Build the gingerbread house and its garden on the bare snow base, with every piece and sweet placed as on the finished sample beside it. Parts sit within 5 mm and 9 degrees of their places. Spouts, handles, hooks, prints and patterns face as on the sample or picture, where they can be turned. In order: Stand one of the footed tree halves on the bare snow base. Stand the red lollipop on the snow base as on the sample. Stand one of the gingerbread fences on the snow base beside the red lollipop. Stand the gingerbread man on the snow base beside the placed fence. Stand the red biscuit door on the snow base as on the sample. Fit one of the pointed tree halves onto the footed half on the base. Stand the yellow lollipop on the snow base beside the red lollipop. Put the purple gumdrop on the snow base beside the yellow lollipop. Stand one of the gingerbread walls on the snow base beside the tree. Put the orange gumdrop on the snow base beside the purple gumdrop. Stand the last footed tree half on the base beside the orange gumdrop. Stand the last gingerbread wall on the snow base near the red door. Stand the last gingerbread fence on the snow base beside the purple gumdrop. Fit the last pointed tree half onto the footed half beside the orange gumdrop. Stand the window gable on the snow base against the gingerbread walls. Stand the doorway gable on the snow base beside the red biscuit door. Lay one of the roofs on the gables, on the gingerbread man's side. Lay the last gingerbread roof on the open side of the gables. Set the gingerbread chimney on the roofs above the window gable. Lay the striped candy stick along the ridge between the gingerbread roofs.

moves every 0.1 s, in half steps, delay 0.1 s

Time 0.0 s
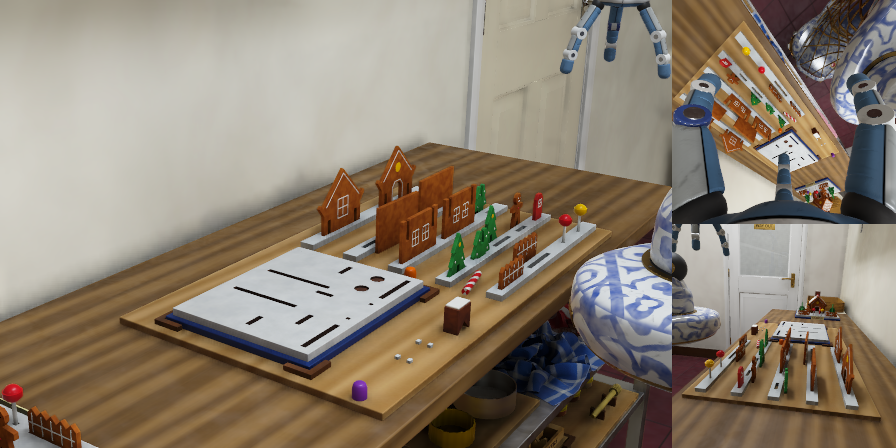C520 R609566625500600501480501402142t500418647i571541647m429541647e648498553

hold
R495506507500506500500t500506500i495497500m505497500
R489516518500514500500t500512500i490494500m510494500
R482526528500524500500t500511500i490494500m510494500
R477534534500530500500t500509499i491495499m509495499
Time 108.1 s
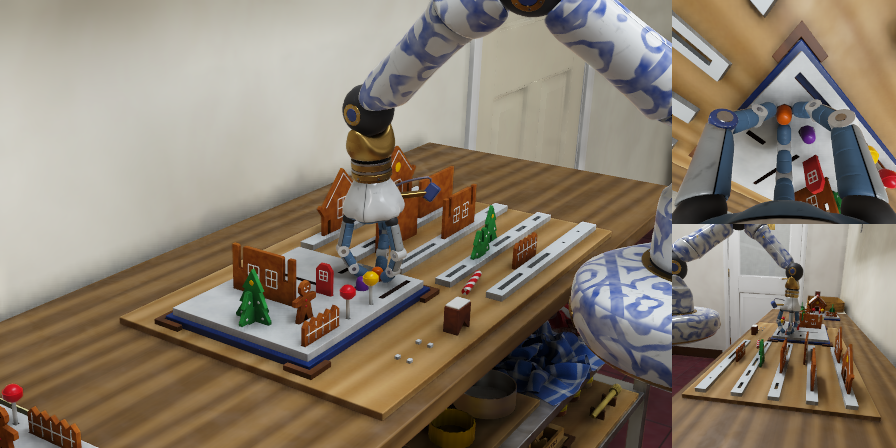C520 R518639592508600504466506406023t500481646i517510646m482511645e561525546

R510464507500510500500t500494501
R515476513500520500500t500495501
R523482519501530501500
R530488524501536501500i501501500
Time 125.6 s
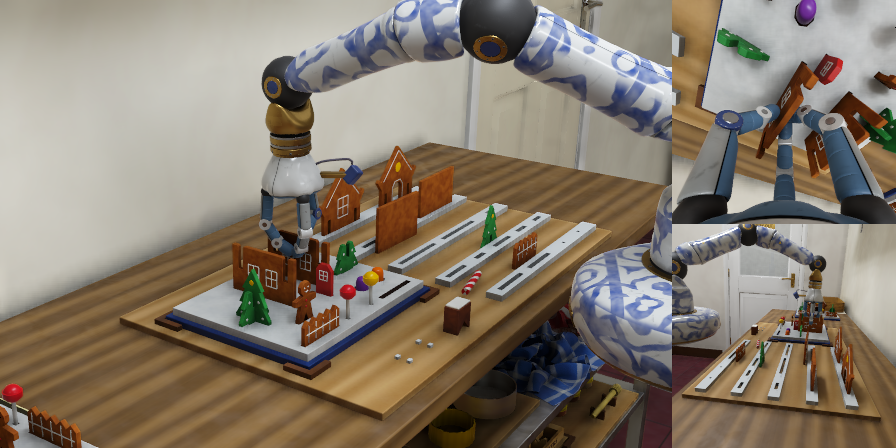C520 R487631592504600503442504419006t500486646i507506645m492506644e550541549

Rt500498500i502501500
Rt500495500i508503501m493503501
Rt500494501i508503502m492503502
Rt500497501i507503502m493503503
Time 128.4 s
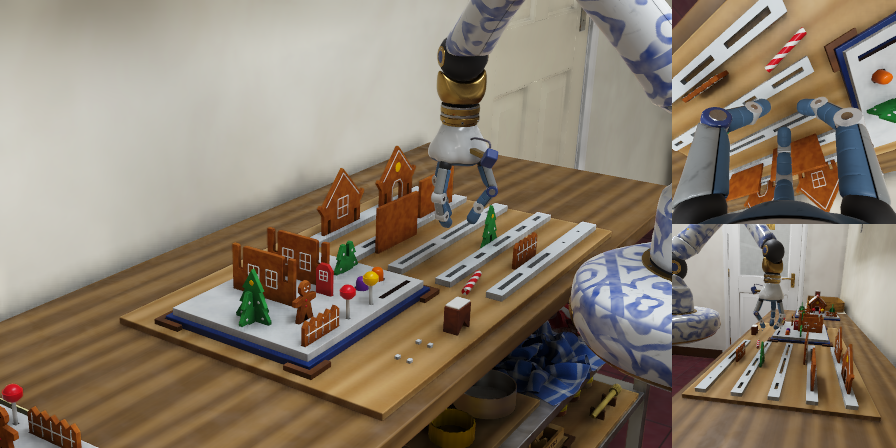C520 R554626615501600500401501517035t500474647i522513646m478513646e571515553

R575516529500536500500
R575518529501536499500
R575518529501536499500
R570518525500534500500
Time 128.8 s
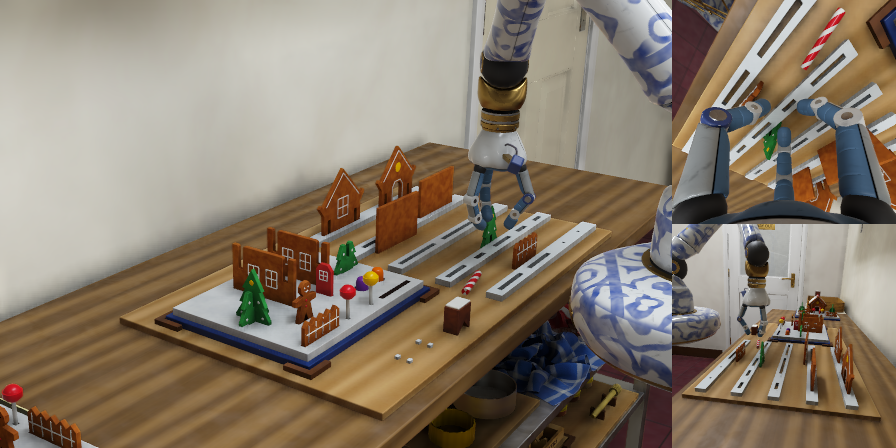C520 R570630621500600500410500543035t500474647i522513646m478513646e571515559

R559516522500528500500
R539510516500520500500
R517504506
hold
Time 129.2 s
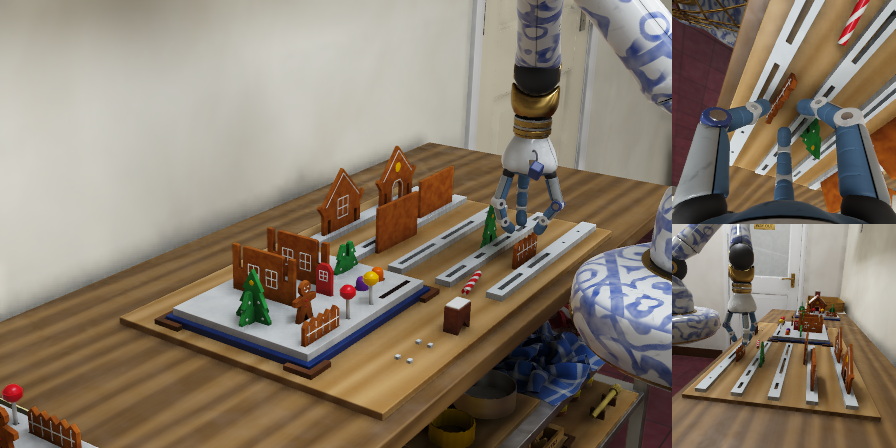C520 R581633625500600500419500559035t500474647i522513646m478513646e571516565

hold
hold
hold
R500510500t500505500i497498500m504497500
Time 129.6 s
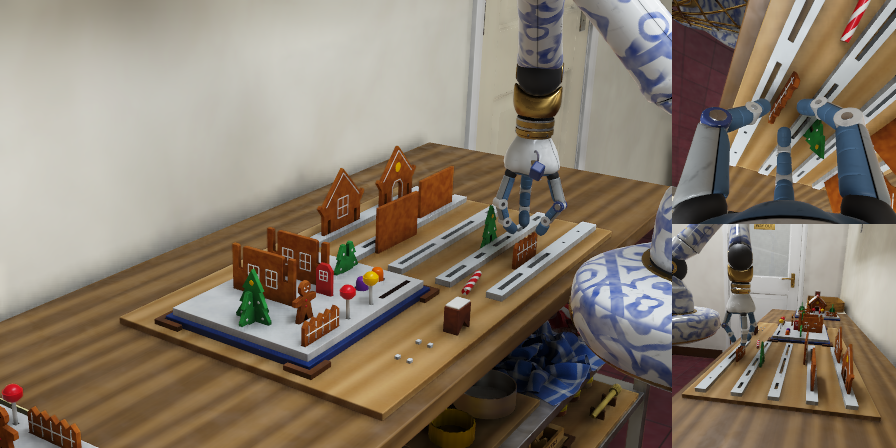C520 R581633625500600500419500559035t500474647i522513646m478513646e571516565

R497520500
R497526500t500505500i496498500e484516509
R500526500500502500500t500503499i497499499m503498499
R500528500t500509496i489494495m511494495
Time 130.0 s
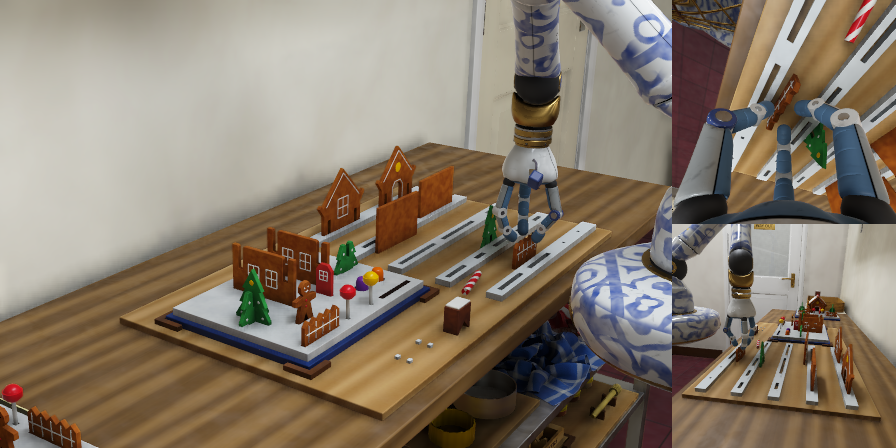C520 R581638625500600500419500559026t500479646i519511646m482510646e568519567

R500526500t500504500i497498500m504498500
R500516500i495497501
Rt500500502i501500503m500500503
Rt500503501i498499501m502499501
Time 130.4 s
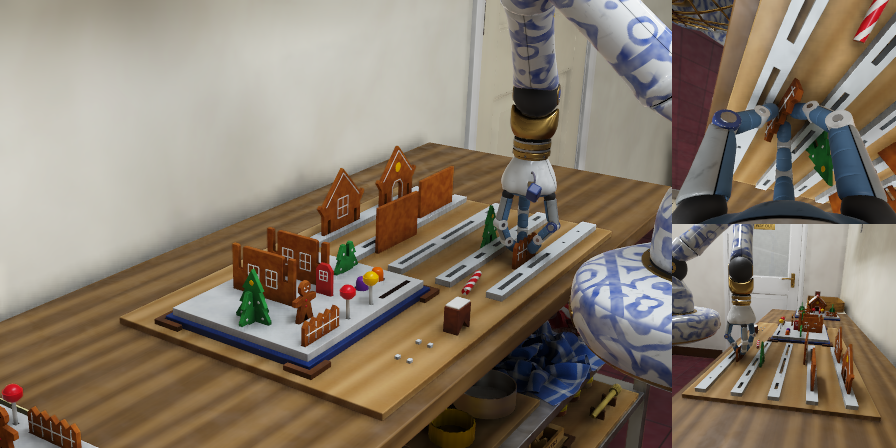C520 R581642625500600500419500559015t500484646i513508646m486508646e567520570

Rt500504500i497498500m504498500
Rt500504498i495497497m506497497
R500496500t500511494i485491491m515491491
R494480497t500518490i478487485m522486484
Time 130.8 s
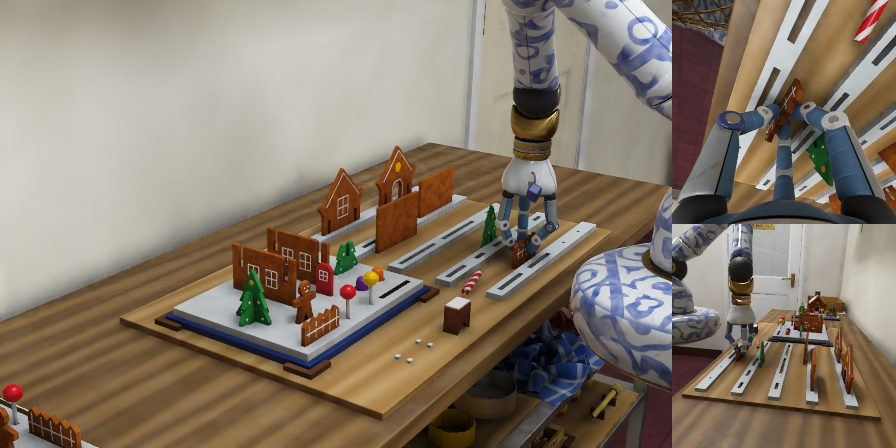C520 R581641625500600500419500559005t500487646i508505644m492506645e567520570

R485462489t500519489i479487485m521486484
R464456473t500519489
R445460458499498499500i483488487m518487486e504486434
R430470448497498500500i484487488e499494431
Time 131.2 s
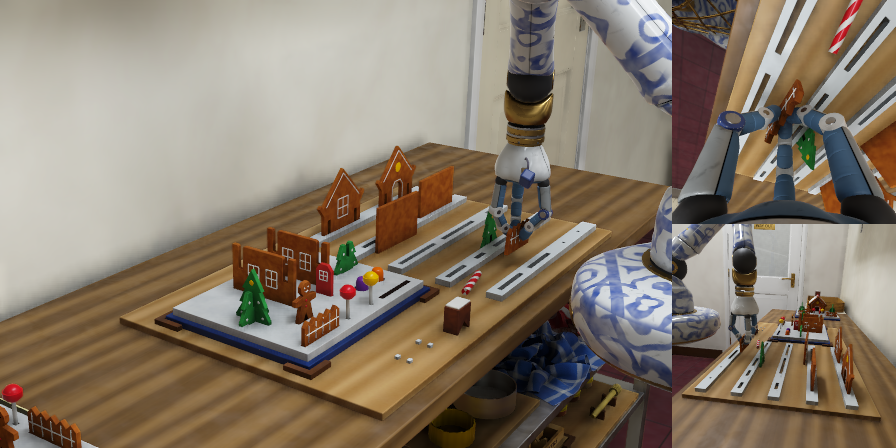C520 R574633620500600500419500559003t500488645i506505644m494505644e570516559

R423482443m517487487e496502436
R419492441497500500500
R419496441497500500500
R420496440496498501500t500517490i486487489m515486488
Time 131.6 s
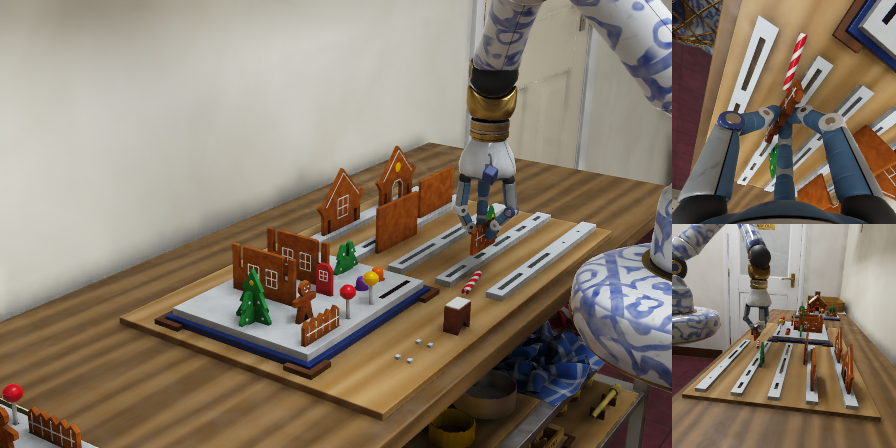C520 R556630608501600498419502559003t500488645i506505644m494505644e568517546

R420496440496498501500
R420496440e489518456
R420498440496500501500e488522457
R420502440496500501500t500516491i487487490m514486489
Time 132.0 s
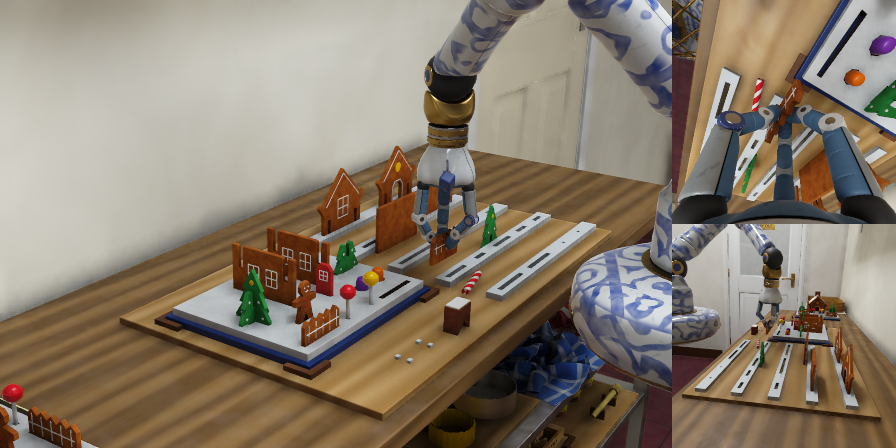C520 R539630595500600496419503558003t500488645i506505644m493505644e566521536

R422508444
R434514452497498500500
R451518464i488487490m513486489
R474512481t500516491i489487491m512487490
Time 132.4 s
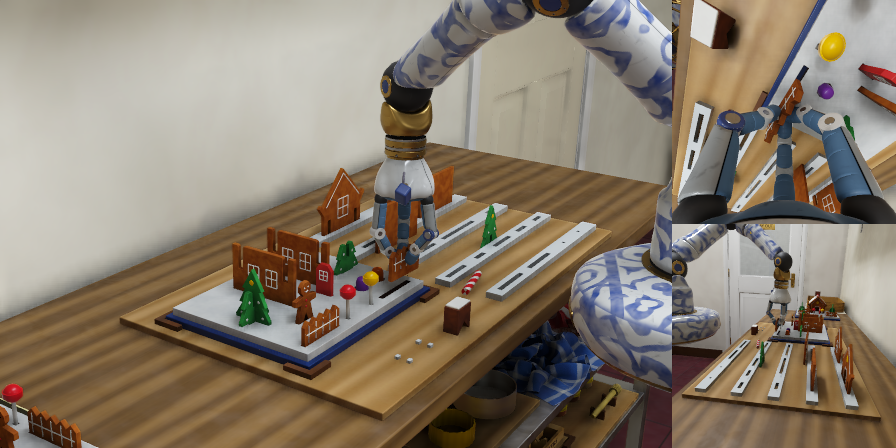C520 R525633585501600495418504557003t500488646i507505644m493505645e563526531

R492504494i490488491m511487490
hold
R501500501499500501500
Rt500515492i491488492m510487491
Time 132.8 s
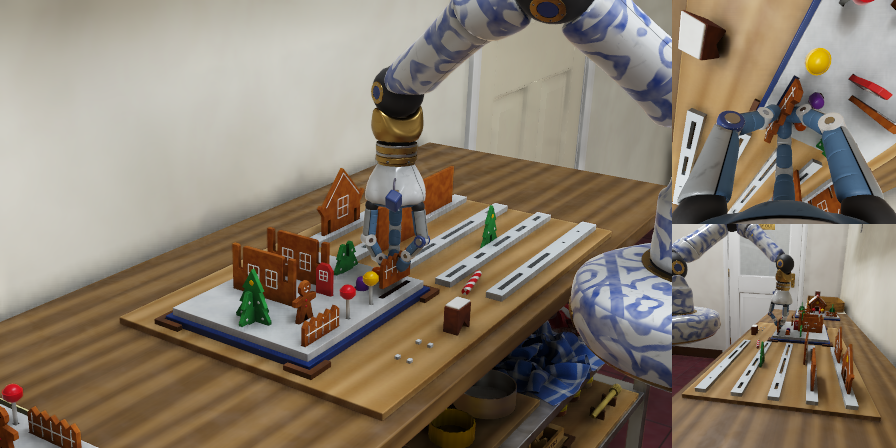C520 R524633584500600494418504557003t500487646i507504644m493504645e563526531

R500500500
R500506497
R502514496501502499500t500516491i492488492m509488491
R503514500
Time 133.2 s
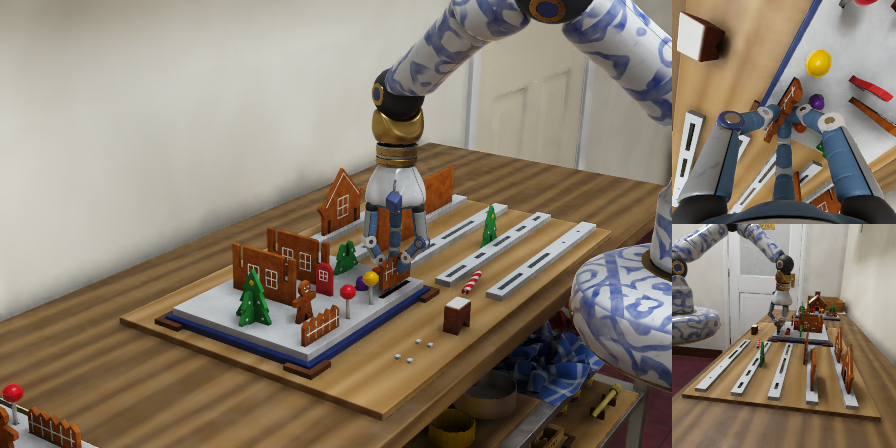C520 R524635583501600494419504558003t500487646i507504644m493504645e562527531

R501512504
R500508506
R500508503
R500508500503500500500
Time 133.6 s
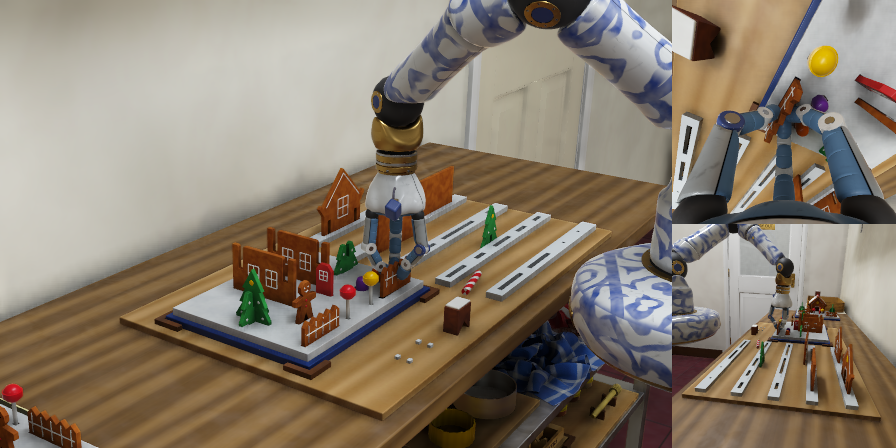C520 R524637584501600494419504558003t500487646i507504644m493504644e561528532

R500510497504500499500t500517490i492487492m509487491
R499510496507500496500
R497510497506500495500
Re493514487
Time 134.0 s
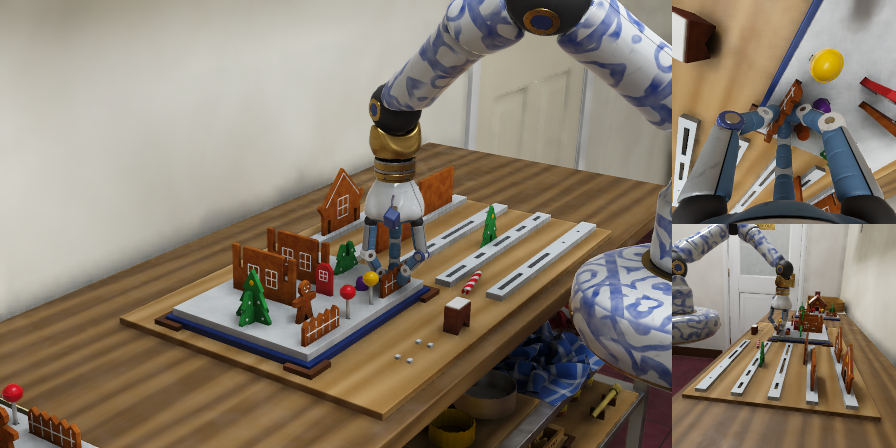C520 R524639584503600498419504558003t500487646i507504644m493504644e560530529

Rt500518490i491487492m510486491
Rt500519489
Ri491486491
Rt500514492i493490494m508489493
Rt500505498i498496498m503496498
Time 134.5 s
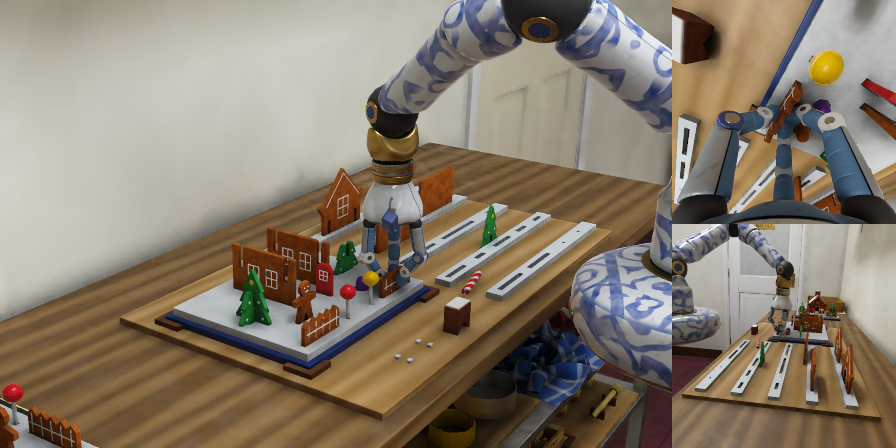C520 R524639584504600498419504558003t500487646i507504644m493504644e560531528

Rt500499500i501500500m499500500
Rt500499500i501501500m499501500
Rt500499500i502501500m498501500
Rt500498500i502501500m498501500
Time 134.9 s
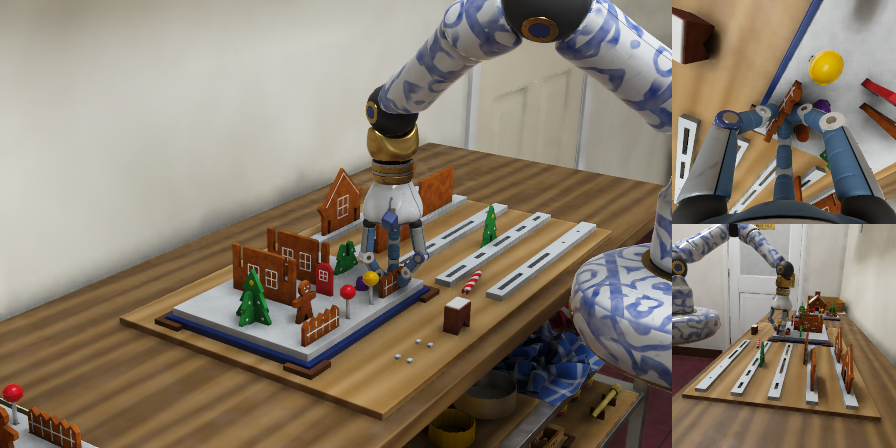C520 R524639584504600498419504558007t500485646i509505644m492506645e560531528

Rt500495499i506503500m493503500
Rt500494500i509504501m491504501
Rt500496501i507504502
Rt500499501
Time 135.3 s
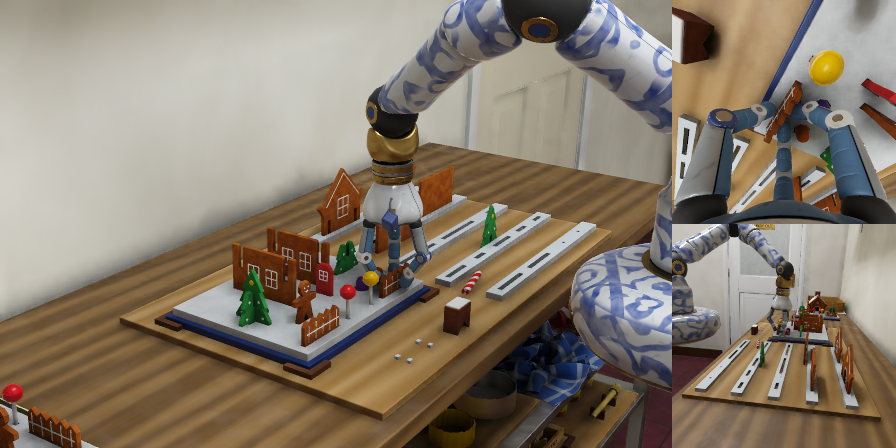C520 R524639584504600498419504558022t500479646i516509645m484509645e559531528

R500496500m498501501
R500476500
R500454503t500497500i503502501m497502501
R507450510t500495500i505503500m495503500
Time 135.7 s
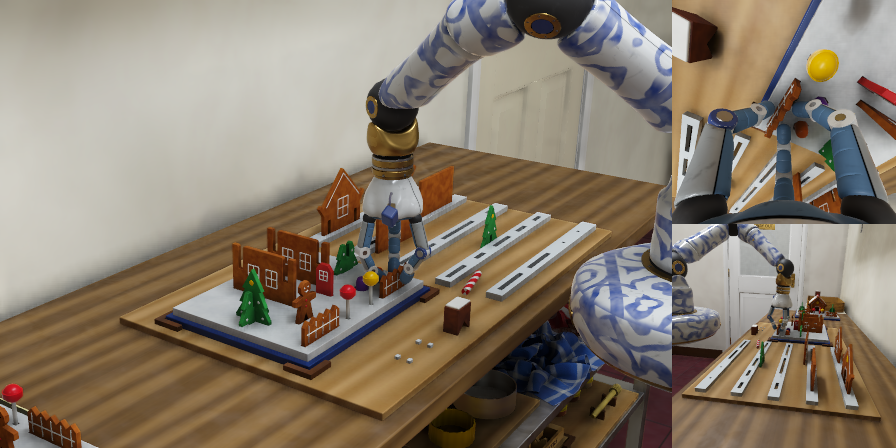C520 R524634584503600498419504558025t500479647i517510646m482510646e562529528

R515454522i505503500
R531464542500498500500
R547472563501498501500e509478530
R556482576501498501500e504482540
